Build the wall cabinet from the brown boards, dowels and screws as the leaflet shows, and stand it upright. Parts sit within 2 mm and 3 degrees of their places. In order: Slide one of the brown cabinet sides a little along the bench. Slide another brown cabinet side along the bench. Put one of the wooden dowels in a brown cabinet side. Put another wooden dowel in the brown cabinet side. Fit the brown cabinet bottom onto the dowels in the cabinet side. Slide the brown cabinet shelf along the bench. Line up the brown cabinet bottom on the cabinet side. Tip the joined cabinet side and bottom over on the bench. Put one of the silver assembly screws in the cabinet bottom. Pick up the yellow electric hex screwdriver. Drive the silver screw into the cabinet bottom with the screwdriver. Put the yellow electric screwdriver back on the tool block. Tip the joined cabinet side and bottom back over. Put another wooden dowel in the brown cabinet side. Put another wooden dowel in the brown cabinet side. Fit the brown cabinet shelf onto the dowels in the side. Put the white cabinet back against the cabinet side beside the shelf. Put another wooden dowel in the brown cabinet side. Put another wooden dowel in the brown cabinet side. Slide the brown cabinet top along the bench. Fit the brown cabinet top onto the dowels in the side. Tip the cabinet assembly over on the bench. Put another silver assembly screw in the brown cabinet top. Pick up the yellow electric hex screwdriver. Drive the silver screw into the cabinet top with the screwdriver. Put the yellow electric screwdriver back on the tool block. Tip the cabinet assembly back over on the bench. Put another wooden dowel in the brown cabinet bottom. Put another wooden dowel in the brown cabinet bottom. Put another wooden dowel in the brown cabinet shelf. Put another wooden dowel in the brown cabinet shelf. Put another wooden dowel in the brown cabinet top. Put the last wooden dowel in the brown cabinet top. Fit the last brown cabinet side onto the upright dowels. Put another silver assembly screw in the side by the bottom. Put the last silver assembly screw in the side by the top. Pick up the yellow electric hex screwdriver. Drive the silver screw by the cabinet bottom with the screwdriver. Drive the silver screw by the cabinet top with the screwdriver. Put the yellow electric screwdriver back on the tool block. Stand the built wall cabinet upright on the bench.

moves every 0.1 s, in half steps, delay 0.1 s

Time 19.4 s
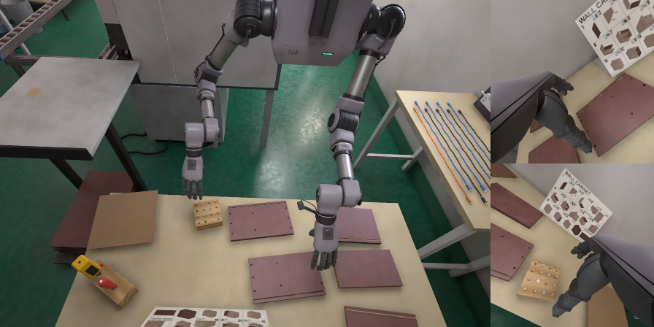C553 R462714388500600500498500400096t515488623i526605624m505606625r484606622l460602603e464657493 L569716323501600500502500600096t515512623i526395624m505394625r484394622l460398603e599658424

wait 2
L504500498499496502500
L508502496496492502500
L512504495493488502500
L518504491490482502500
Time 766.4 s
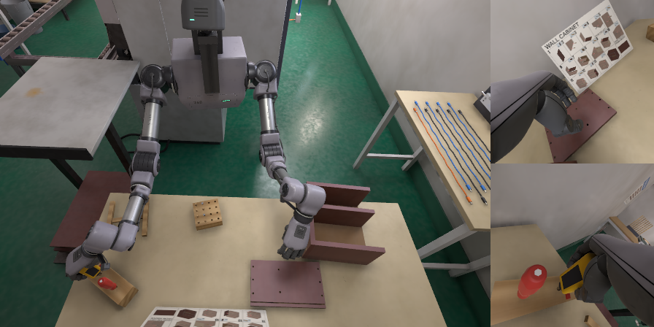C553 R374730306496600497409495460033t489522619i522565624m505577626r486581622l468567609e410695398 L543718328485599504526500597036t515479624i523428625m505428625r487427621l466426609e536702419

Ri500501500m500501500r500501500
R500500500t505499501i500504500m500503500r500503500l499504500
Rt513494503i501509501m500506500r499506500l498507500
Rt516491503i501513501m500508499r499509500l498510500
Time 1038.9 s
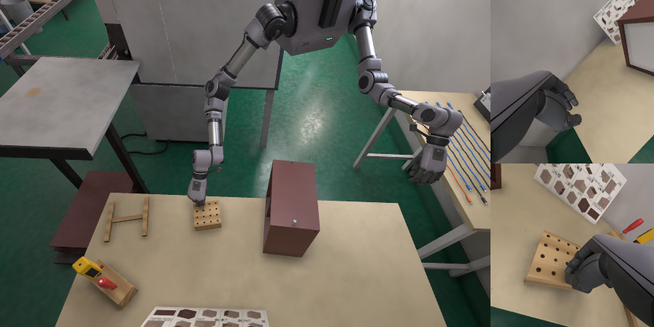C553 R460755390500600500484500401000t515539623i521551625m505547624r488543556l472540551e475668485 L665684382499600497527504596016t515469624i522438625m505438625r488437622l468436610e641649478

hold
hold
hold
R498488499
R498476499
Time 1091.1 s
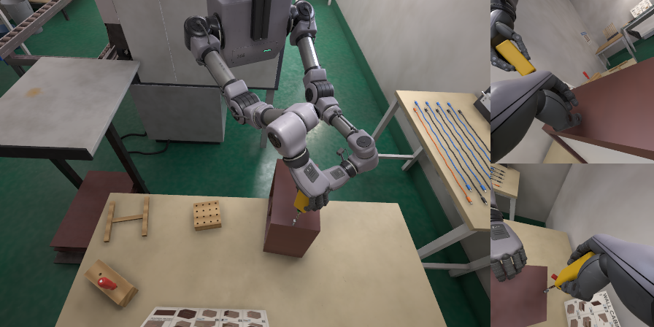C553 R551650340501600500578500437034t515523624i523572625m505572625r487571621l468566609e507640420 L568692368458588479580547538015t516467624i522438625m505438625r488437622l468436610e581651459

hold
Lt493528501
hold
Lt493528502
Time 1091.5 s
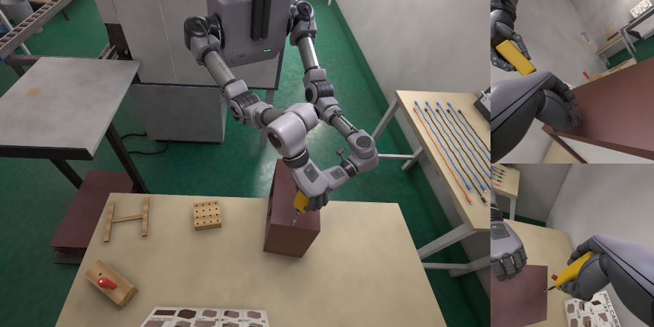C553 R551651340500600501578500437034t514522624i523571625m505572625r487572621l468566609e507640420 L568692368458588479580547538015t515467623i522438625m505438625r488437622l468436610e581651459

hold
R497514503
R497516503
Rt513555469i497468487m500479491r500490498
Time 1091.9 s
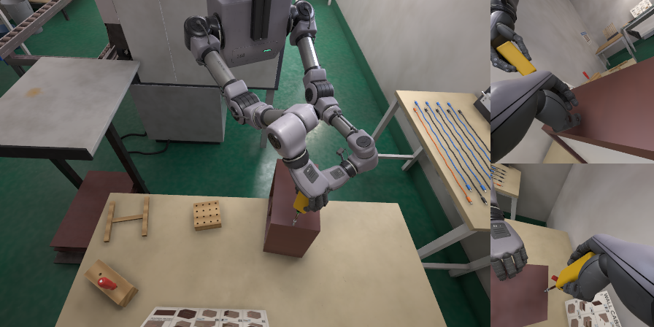C553 R551651340500600501578500438034t510522624i523571625m505573625r487574622l468566609e506640420 L568692368458588479580547538015t515467624i522438625m505438625r488437622l468436610e581651459

R499516504
hold
hold
R496512505
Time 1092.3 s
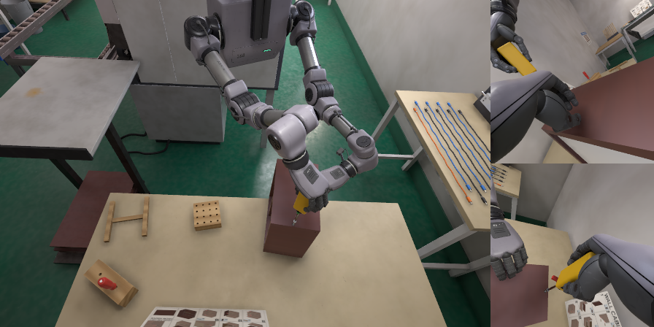C553 R551652340500600501578501438034t511522624i523571625m505573625r487574622l468566609e506640420 L568692368458588479580547538015t515467624i522438625m505438625r488437622l468436610e581651459

Rt514555469r500490498
hold
Rm500479492r500490498 Lt494528502
Rt514556468r500490498
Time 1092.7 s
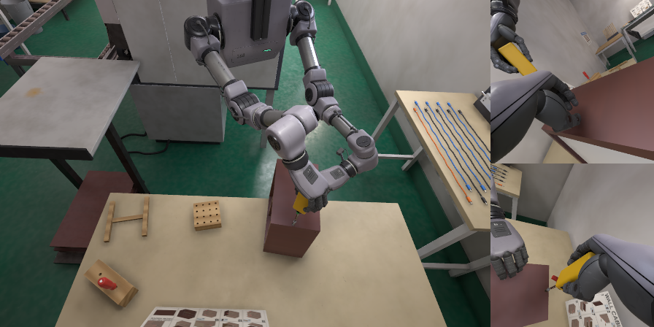C553 R551653341500600501579501438034t512522624i523571625m505573625r487574622l468566609e506641421 L568692368458588479580547538015t515467624i522438625m505438625r488437622l468436610e581651459

Rr500490498
Rr500490498
R499506502t514556468r500491498
R499508504r499491498
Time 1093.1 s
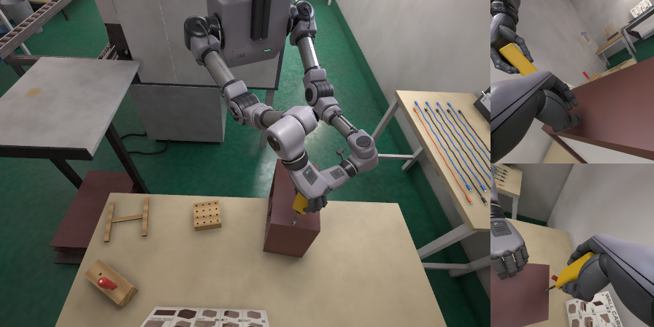C553 R551653341500600501579501438035t512522624i523571625m505573625r487573622l468566609e506641421 L568692368458588479580547538015t515467624i522438625m505438625r488437622l468436610e581651459

R498512506r499491498 Lt494527502
R498512506r499491498
R498514506r499491498
R498514506r499491498
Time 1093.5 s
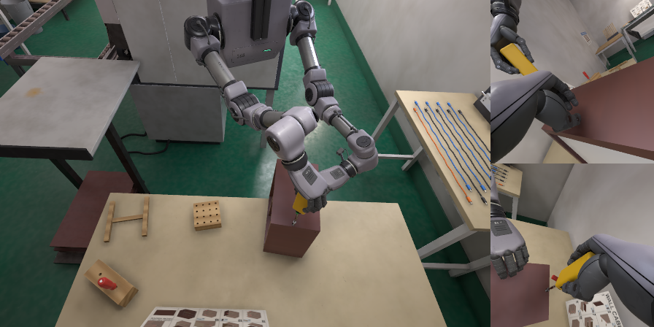C553 R551654341500600501579500438035t513522624i523571625m505572625r487573621l468566609e506642421 L568692368458588479580547538015t515467624i522438625m505438625r488437622l468436610e581651459

R498514506r499491498
R498514506r499491498
R498514506t514556467r499491498
R496514505r499491498
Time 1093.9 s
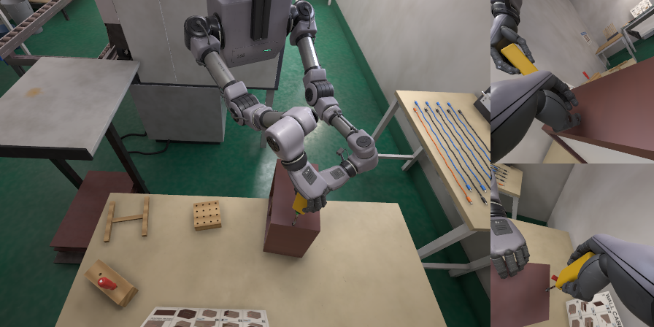C553 R551654341500600501579500438035t513522624i523571625m505572625r487573621l468566609e506642421 L568692368458588479580547538015t515467624i522438625m505438625r488437622l468436610e581651459

R497514503r499492498
R497514503r499492498
R499516504r499492498
Rt514556467r499492499
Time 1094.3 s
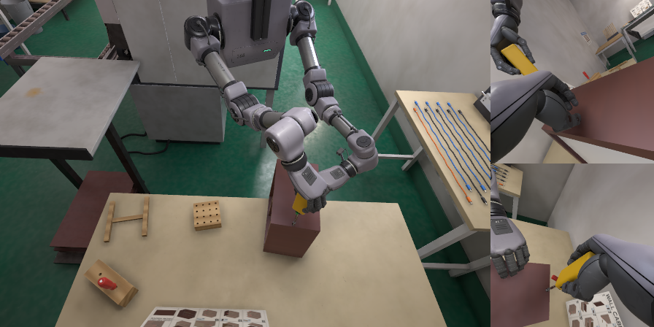C553 R551655341500600501579500439035t513522624i523571625m505572625r487573621l468566609e506642421 L568692368458588479580547538015t515467624i522438625m505438625r488437622l468436610e581651459

Rr499492499
R496514505r499492499
R496514505r499492498
R496516505r499492498
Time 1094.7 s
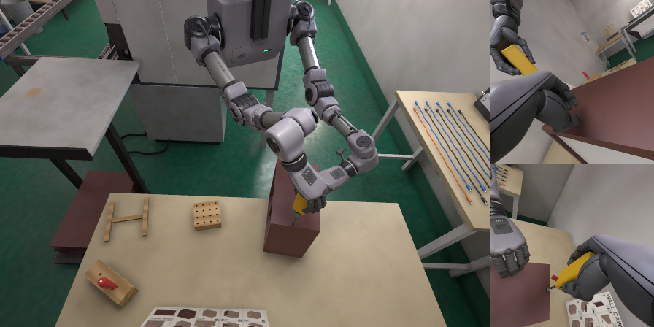C553 R551655341500600501579500439035t513522624i523571625m505572625r487573621l468566609e506643421 L568692368458588479580547538015t515467624i522438625m505438625r488437622l468436610e581651459

Rr499492498
Rt515556467r499492499
Rr499492499
R499516504r499492499
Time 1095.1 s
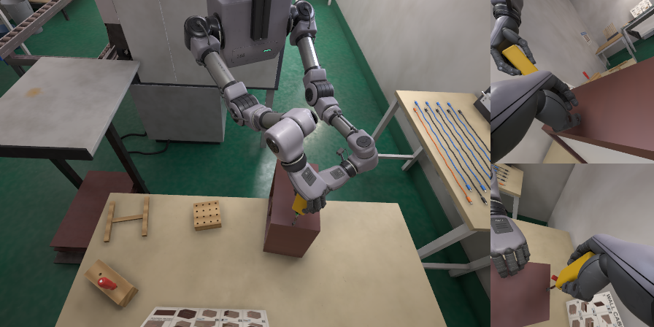C553 R551655341500600501579500439035t514522624i523571625m505572625r487573621l468566609e506643421 L568692368458588479580547538015t515467624i522438625m505438625r488437622l468436610e581651459

Rr499492498
Rr499492498
R496516505r499492498 Lt494526502
Rr499492499
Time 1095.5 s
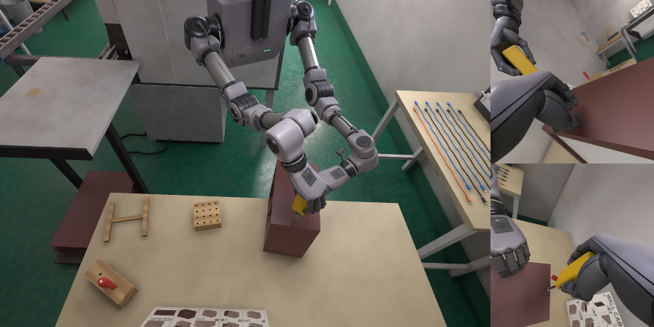C553 R551656341500600501579500439035t515522624i523571625m505572625r487573621l468566609e506643421 L568692368458588479580547538015t515467624i522438625m505438625r488437622l468436610e581651459

Rm500480493r499493499
Rr499492499
Rr499492498
Rr499492498
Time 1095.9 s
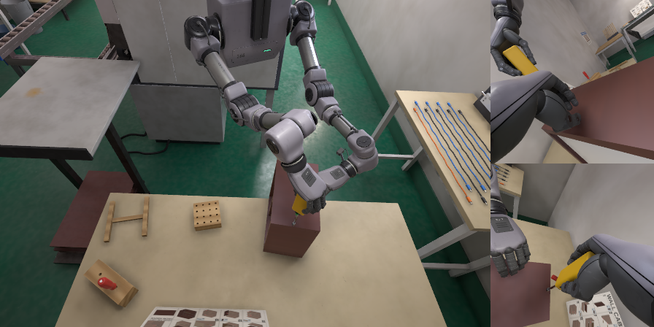C553 R551656341500600501579500439035t515522624i523571625m505572625r487573621l468566609e506643421 L568692368458588479580547538014t515467623i522438625m505438625r488437622l468436610e581651459

Rr499492498
Rr499492499
Rr499493499
Rr499492499
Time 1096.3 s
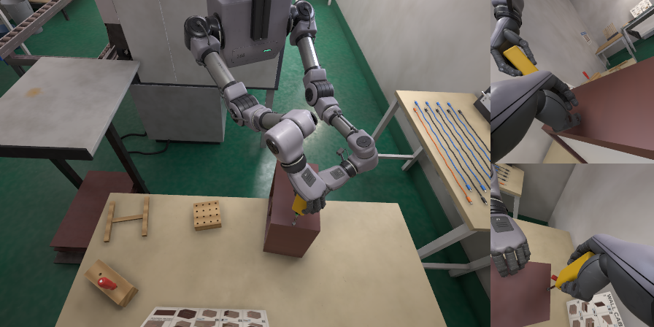C553 R551656341500600501579500439035t515522624i523571625m505572625r487573621l468566609e506643421 L568692368458588479580547538014t515467623i522438625m505438625r488437622l468436610e581651459

Rr499492498
Rr499492498
Rr499492498 Lt494527502
Rr499492499
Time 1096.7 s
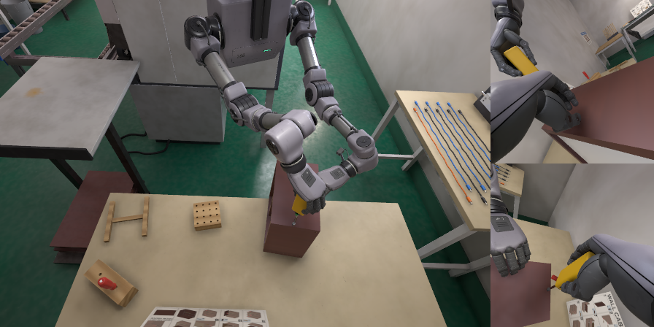C553 R551656341500600501579500439035t514522624i523571625m505572625r487573621l468566609e506643421 L568692368458588479580547538014t515467623i522438625m505438625r488437622l468436610e581651459

Rr499492499
Rr499492499
Rr499492498
Rr499491498
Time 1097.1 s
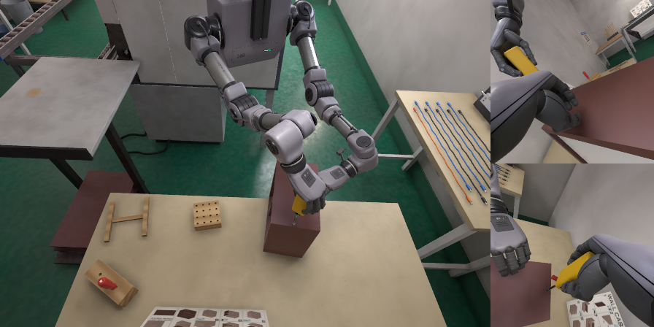C553 R551657341500600501580501439035t514522624i523571625m505572625r487573622l468566609e506643421 L568692368458588479580547538014t515467623i522438625m505438625r488437622l468436610e581651459

Rt515557466r499491498
Rr499492498
Rr499492498
Rr499492498
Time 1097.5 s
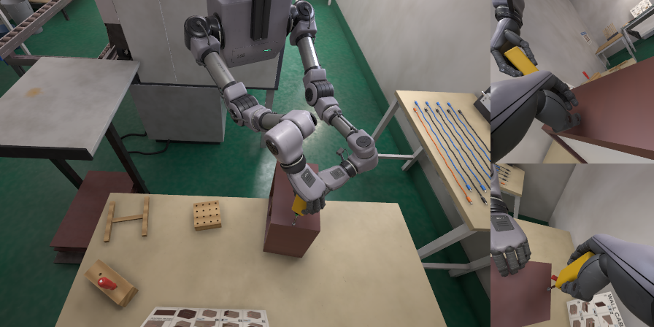C553 R551657341500600501580501439035t514522624i523571625m505572625r487573621l468566609e506643421 L568692368458588479580547538014t515467623i522438625m505438625r488437622l468436610e581651459

Rr499492499
Rr499492499 Lt495528503
Rr499492499
Rr499492498
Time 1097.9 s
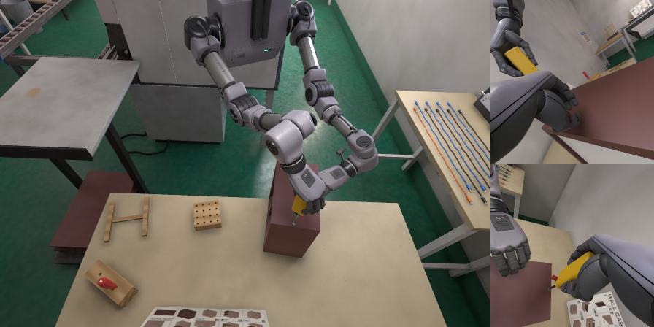C553 R550657341500600501580501439035t514522624i523571625m505572625r487573621l468566609e506644422 L568692368458588479580547538014t515467624i522438625m505438625r488437622l468436610e581651459

Rr499491498
Rr499492498
Rr499492498 Lt494528501
Rr499492498
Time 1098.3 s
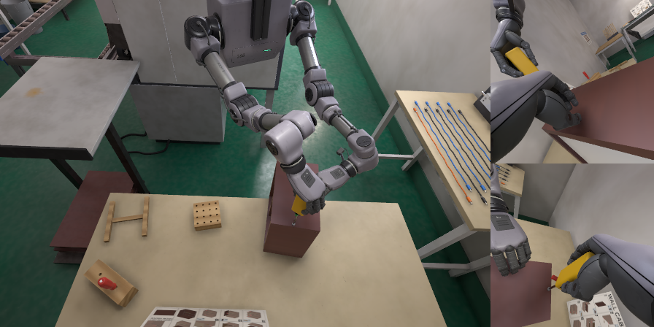C553 R550657341500600501580501439035t514522624i523571625m505572625r487573621l468566609e506644422 L568692368458588479580547538014t515467624i522438625m505438625r488437622l468436610e581651459

Rr499492499
Rr499492499
Rr499492499
Rr499492498
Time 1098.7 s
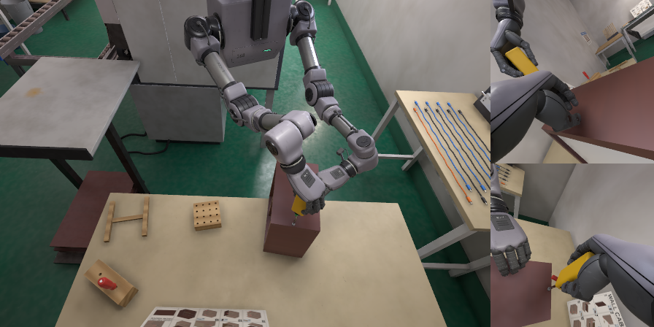C553 R550657341500600501580501439035t514522624i523571625m505572625r487573621l468566609e506644422 L568692368458588479580547538014t515467623i522438625m505438625r488437622l468436610e581651459

Rr499491498
Rr499492498
Rr499492498
Rr499492498
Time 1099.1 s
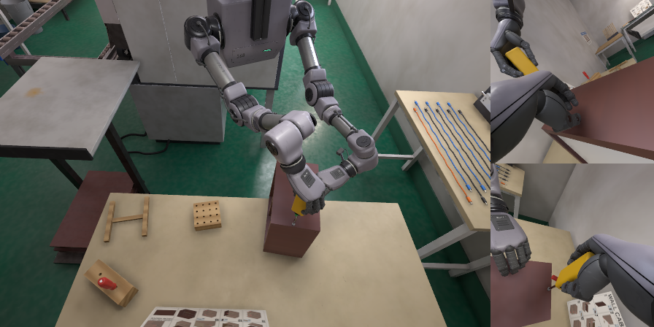C553 R550657341500600501580501439035t514522624i523571625m505572625r487573621l468566609e506644422 L568692368458588479580547538014t515467623i522438625m505438625r488437622l468436610e581651459

Rr499492499
Rr499492499
Rr499492499 Lt495529502
Rt516557466r499492498
